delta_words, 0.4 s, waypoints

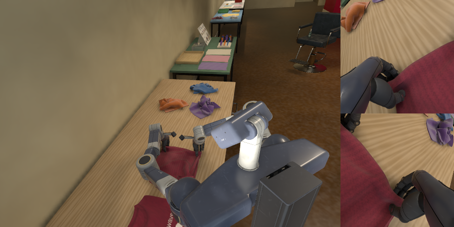R 83 963 1021, 0 99 -16, 1 16 99, 22, tips 15 28 123, 21 65 124, 4 66 124, -13 64 122, -28 65 109. L -114 962 1077, -4 99 -15, -26 -15 -95, 20, tips 15 -29 123, 21 -64 125, 4 -65 125, -13 -63 121, -28 -65 109. Base. Camera 1801, -5 54 84, 100 9 0

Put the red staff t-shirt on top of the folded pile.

R right 1 down 2 near 3 tipaway 0 close 22t501516495i500491498m500494500r500497500l500497500 L left 2 down 2 near 4 tipaway 0 close 20t501484495i500508498m500504499r500503500l501502500 B500500500
